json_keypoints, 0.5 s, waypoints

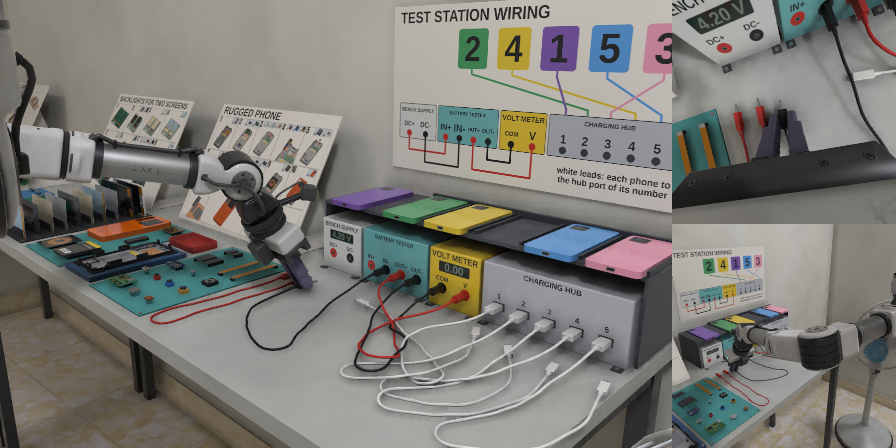R 846 74 21, 45 -20 -87, -40 -92 0, 11. Camera -11 -479 407, 84 47 -27, 49 -87 -1
{"arm": {"points": [791.8, 98.4, 124.6, 852.6, 88.3, 20.5, 840.1, 59.7, 20.6]}}

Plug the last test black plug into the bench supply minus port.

{"arm": {"points": [829.6, 79.7, 163.2, 889.3, 68.5, 59.2, 882.4, 49.5, 59.3]}}
